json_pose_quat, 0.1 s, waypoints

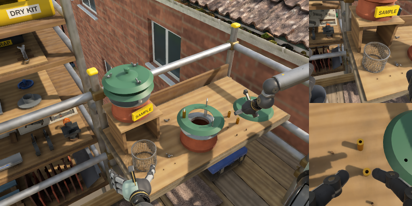R 564 -358 123, 56 -23 -79, -32 -95 5, 32, tips 0 -25 145, 23 102 130, 0 24 146, -23 102 129. L 560 402 304, 81 -43 -40, -47 -88 0, 126, tips 0 76 145, 23 -74 147, 0 -74 147, -23 -74 147. Base. Camera 105 677 1052, 59 -51 -63, -68 -74 -4
{"right": {"position": [0.564, -0.358, 0.123], "rotation": [0.075, 0.935, -0.148, 0.313], "gripper": 0.032, "thumb": [0.000, -0.025, 0.145], "index": [0.023, 0.102, 0.130], "middle": [0.000, 0.024, 0.146], "ring": [-0.023, 0.102, 0.129]}, "left": {"position": [0.560, 0.402, 0.304], "rotation": [0.133, 0.812, -0.203, 0.530], "gripper": 0.126, "thumb": [0.000, 0.076, 0.145], "index": [0.023, -0.074, 0.147], "middle": [0.000, -0.074, 0.147], "ring": [-0.023, -0.074, 0.147]}, "base": [0.000, 0.000, 0.000]}

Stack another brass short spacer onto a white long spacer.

{"right": {"position": [0.563, -0.367, 0.106], "rotation": [0.069, 0.940, -0.123, 0.311], "gripper": 0.031, "thumb": [0.000, -0.026, 0.145], "index": [0.023, 0.102, 0.129]}, "left": {"position": [0.560, 0.402, 0.303]}, "base": [0.001, 0.000, 0.000]}
